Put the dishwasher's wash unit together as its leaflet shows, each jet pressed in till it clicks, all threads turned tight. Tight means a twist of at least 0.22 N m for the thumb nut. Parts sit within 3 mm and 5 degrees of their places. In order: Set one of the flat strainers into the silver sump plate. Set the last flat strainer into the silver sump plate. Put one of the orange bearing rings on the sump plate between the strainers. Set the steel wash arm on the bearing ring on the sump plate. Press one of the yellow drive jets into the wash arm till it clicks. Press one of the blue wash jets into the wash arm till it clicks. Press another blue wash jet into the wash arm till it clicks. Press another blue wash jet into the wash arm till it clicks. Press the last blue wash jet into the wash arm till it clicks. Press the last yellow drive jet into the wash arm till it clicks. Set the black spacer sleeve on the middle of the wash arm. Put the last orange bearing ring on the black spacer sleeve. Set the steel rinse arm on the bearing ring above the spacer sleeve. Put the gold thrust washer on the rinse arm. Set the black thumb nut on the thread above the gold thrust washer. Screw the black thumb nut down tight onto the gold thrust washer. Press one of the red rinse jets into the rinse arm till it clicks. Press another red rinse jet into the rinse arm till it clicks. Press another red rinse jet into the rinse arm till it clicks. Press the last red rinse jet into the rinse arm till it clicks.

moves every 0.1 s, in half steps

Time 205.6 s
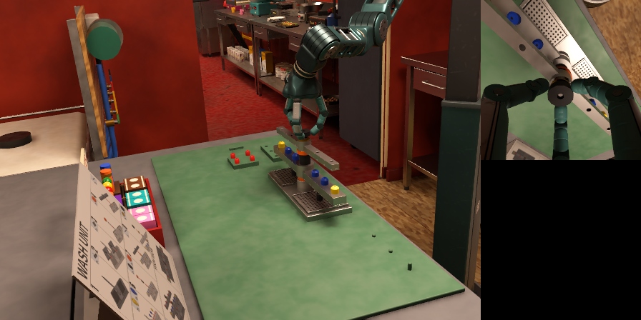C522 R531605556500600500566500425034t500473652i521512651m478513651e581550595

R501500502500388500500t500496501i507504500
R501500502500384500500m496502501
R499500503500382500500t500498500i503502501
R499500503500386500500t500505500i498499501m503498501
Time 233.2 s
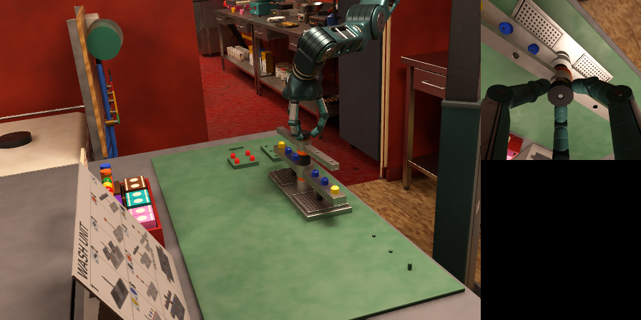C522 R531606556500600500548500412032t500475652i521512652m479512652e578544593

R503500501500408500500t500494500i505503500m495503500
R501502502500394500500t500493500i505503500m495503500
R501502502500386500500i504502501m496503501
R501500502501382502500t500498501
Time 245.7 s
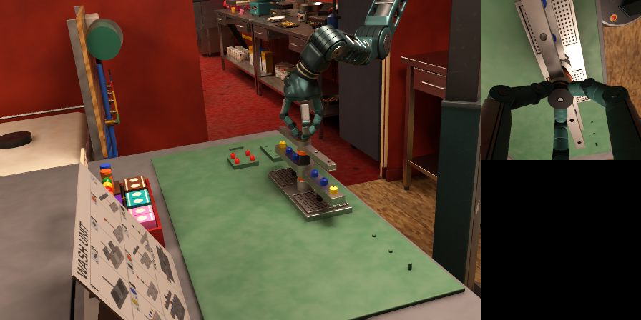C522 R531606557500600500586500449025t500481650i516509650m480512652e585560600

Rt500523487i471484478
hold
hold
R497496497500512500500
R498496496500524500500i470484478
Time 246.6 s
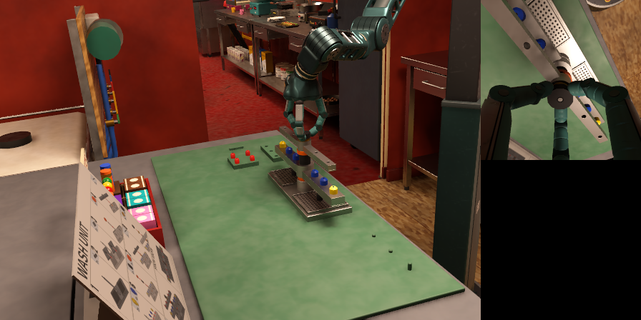C522 R531606557500600500561500421025t500481650i516510650m479512652e581551595

R495498498500564500500i470485478
R494498502500548500500i470485479
R496498506500528500500t500527485i470486479m533481474
Ri470485479m531481475
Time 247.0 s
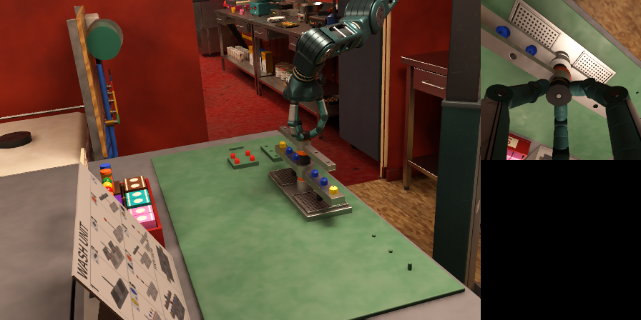C522 R531606555499600501534501406025t500476651i517510650m483510651e577540591

R499498507499508498500i470485478m531481475
Rt500528484i469484477m531481475
Rt500526485i467483476m531481475
Rt500522488i471485480m527483480
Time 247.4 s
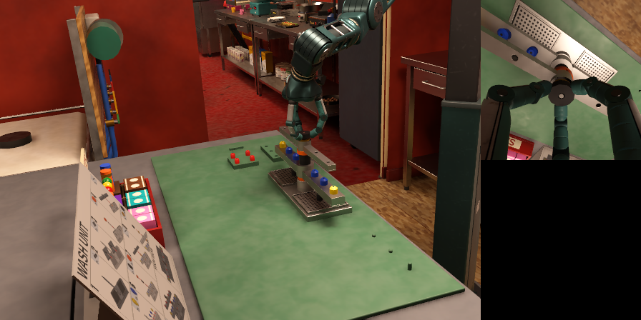C522 R530606556500600501532501405025t500479650i519511650m483510651e576538591

Rt500509496i486493494m512492494
Rt500499500i499500500m500500501
Rt500499500i501500500m499500500
Rt500498500i501500500m499501500
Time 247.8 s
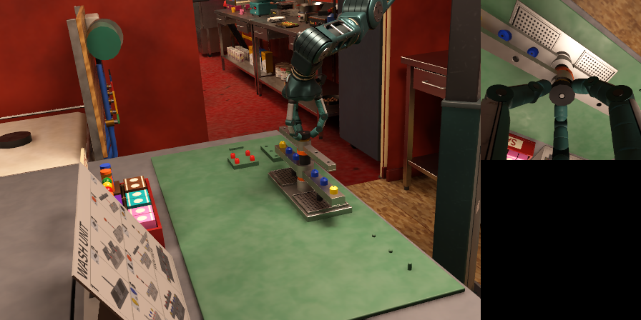C522 R530606556500600500531501405030t500477651i521512651m480511652e576537591

Rt500498500i501500500m499500499
Rt500495500i503502500m497502499
Rt500495501i505503500m494504500
Rt500495502i504503501m493504501
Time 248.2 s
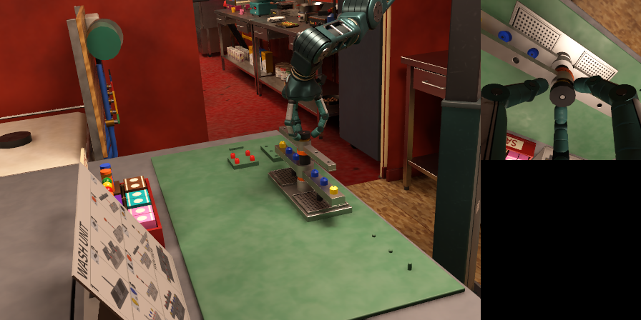C522 R530606557500600500531500405039t500472651i525514651m476514652e576538591

Rm495503501
Rt500498501m498501501
Rt500499500
Rt500499500i501500500
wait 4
R502500499
hold
hold
hold
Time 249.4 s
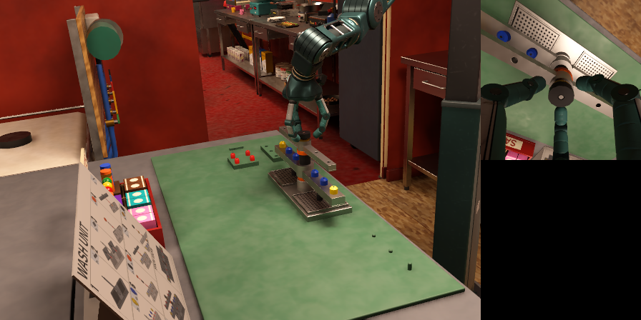C522 R531606556500600500531500405046t500469652i527516652m473516653e576538591

R500494500500494500500
R500486500500486500500
R500480500500476500500
R502478499500472500500
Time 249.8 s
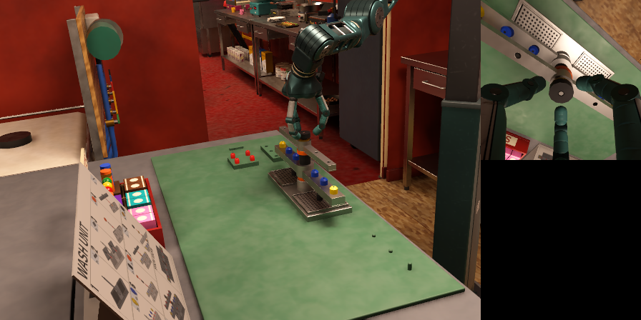C522 R531604556500600500539500408046t500469652i527516652m473516653e578542592

R501480502500468500500
R501482502500468500500
R501488502500474500500
R500490500498482501500
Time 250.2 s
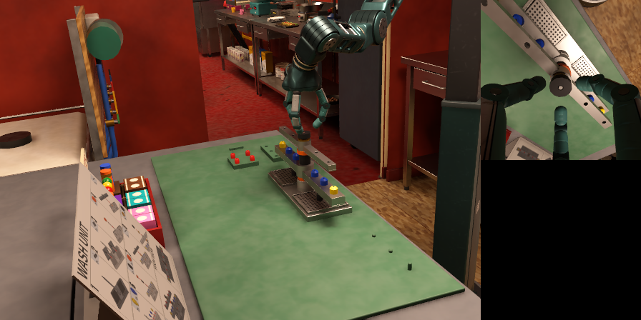C522 R531600556500600500558500418046t500469653i527516652m473516653e580549594

R500494500498490501500
R500498500500496500500
hold
hold
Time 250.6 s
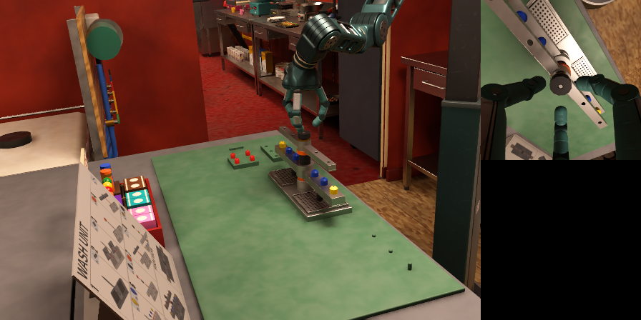C522 R531599556500600500562500421046t500469653i527516652m473516653e581550595

B501500501
B503500511
B506500528
B509500545
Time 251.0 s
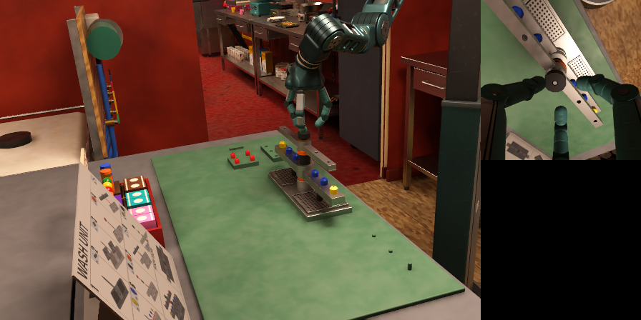C522 R533599553500600500564500423046t500469653i527516652m473516653e582550593

R499500498 B512501553
B512500551
B509500540
B505500523
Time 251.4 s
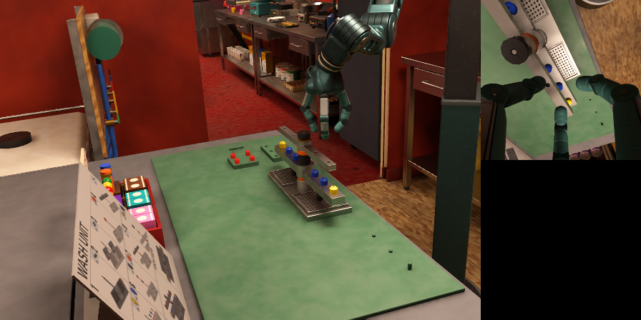C522 R543599540500600500575500434046t500469653i527516652m473516653e586550587

hold
R502500504
hold
hold
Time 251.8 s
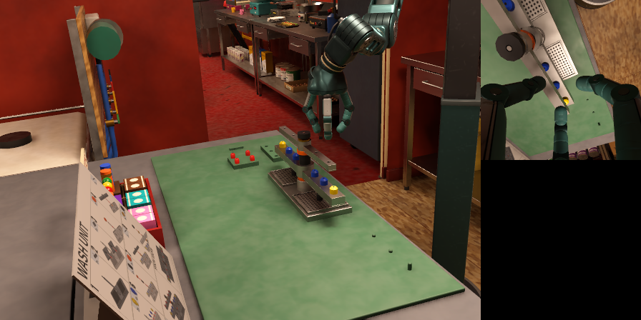C522 R544599539500600500576500434046t500469653i527516652m473516653e586550587

hold
hold
hold
hold
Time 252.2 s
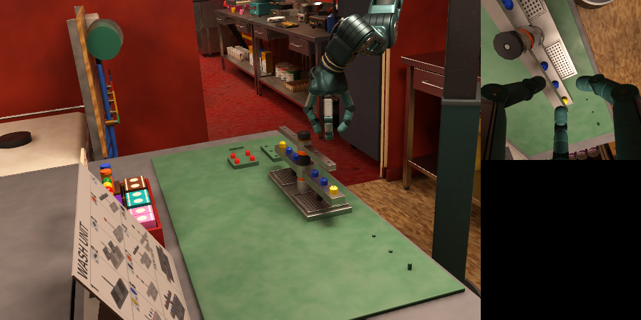C522 R544600539500600500576500435046t500469653i527516652m473516653e586550587

R502498499
hold
R499498503t500503500i498499500m503498500
R493486509500492500500t500505500i496498500m505497500
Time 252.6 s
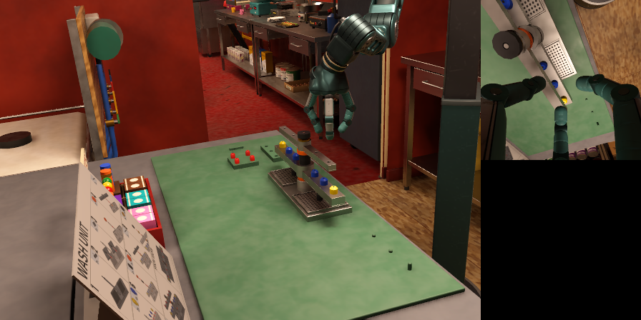C522 R545599539500600500576500435045t500470652i527515652m473515653e586550587

R485472517500486500500t500505500
R472472536500482500500t500505500i496498500m505497500
R456484555500482500500i496498500m503498500
R442502572500486500500t500507498i491495497m510494496
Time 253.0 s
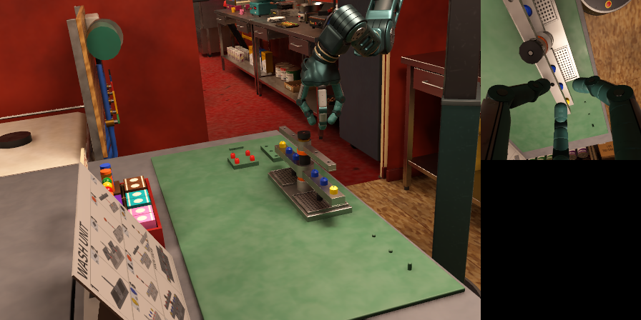C522 R539595546500600500583500444032t500476652i522513652m479512653e584555592

R432514581500492500500t500501500i499499500m501500500
R431524583500490500500i500500501
R431528583500484500500
R433532583501482502500
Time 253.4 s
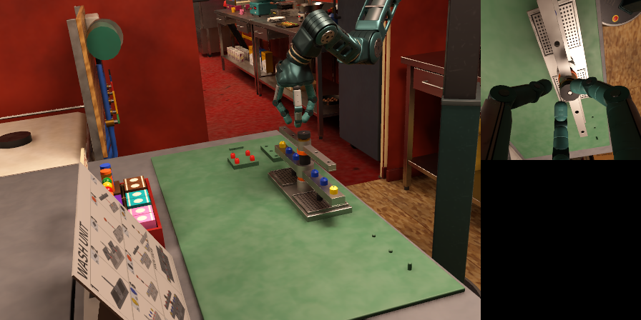C522 R525599562501600499587499451029t500477652i520512652m481511652e579564603

R435534582501482502500
R435536582500480500500
R434538580500480500500
R432540581500482500500
